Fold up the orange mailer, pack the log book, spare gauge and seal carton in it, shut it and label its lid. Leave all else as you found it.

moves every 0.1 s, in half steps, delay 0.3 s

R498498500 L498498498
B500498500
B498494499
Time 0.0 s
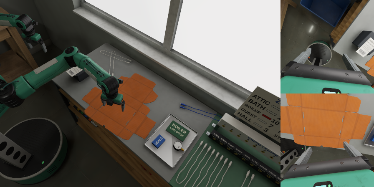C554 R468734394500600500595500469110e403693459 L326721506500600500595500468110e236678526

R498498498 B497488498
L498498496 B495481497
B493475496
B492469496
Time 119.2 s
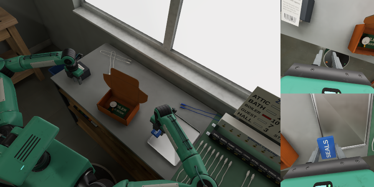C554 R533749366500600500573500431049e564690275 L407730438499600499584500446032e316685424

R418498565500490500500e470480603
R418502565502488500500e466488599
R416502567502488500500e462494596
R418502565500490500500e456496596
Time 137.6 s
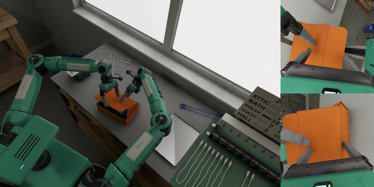C554 R481746419440570462530564571110e531701348 L465730401516588456449469420110e363685432

R491492493 L509530513535498480500
R491496491498498502500 L510532517535498478500
R493498491500500500500 L510528517533498480500
R493502491504500498500 L510524517528498481500
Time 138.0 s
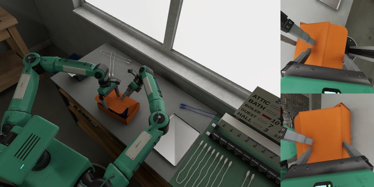C554 R482745420438566459528568567110e529702350 L466735402526592471446489416110e360683432

R495506491506498497500 L512524520522500486500
R495510491506498497500 L514524522515500492500
R493514491509498495500 L516522522e510506501
R493516491513498493500 L515522524500498500500
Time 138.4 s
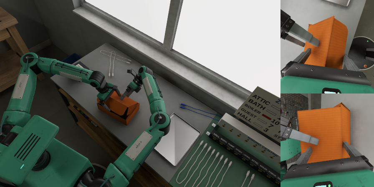C554 R481745420439568460529566569110e530701350 L468741406539592491447514416110e356682432

R493518489517500490500e518488484 L512516520498498502500
R491520489522500488500 L507506511
R491520487524498487500
R493520489524498485500 L500494500
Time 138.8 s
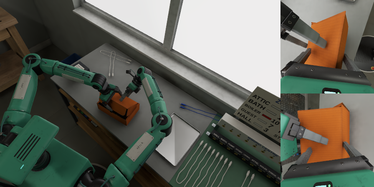C554 R481746419441573465531561573110e532700348 L471748410540591494447518417110e358684432

R493518491522500486500 L498496498
R495516491520500488500 L496494496
R495516491520498488500e514488482 L492490485496500502500
R495516491522498486500e515484480 L483484474487500507500
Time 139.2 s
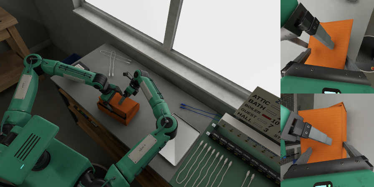C554 R480749418449583477537545582110e537696342 L471749411540592494447517417110e359685432

R497516494524500487500 L473466471487500507500
R498516498524500487500 L462440477494500503500
R500512500522500486500 L446438498502500500460
R500510500518498488500 L426468529512500497460e423484491
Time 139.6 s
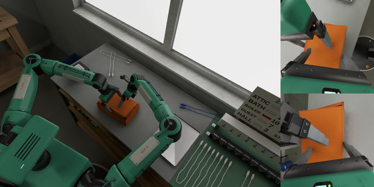C554 R479752417457590490540529587110e540693338 L468746407537592489447511416110e358685432

R498508500513498491500 L415492550521500494460e405496489
R498502498506500497500 L413498556523500493460e399506484
R500482498 L415498556523502493460e398514480
R500450498 L415494556523502495479e402516474
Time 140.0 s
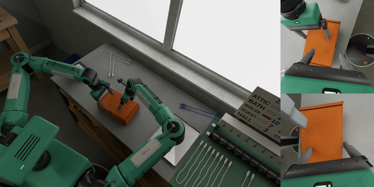C554 R479754417465594503541513590110e543691334 L455737410538592494447516417075e345681431

R507436495500506500460 L413494554523500495500e403520468
R520452486496518498460 L413496552523500493500e404526462
R524472483495526495460 L415496552523500493500e406528457
R522482486495532495460 L415494554523500495500
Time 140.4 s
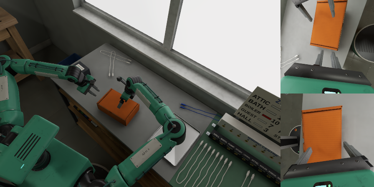C554 R479748417466594505542511590110e543688333 L436736423543590509448533421026e322683426

R519486490495536495463e502472486 L415494554523500495500
R517486490493536495500 L415494554523500495500
R518486488493536495500 L413494554525500493500
R518488488493536495500 L415494552525500493500
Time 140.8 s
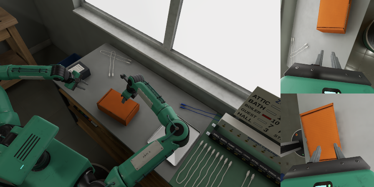C554 R484742414470595508561513578034e545683329 L417736436548584525450549429026e300689416

R518486488493536495500 L415494552523500495500
R519486490493536495500 L415492554523500495500
R519488490493536495500e495474491 L415492554523500493500
R518486488495536495500 L415492552523500493500
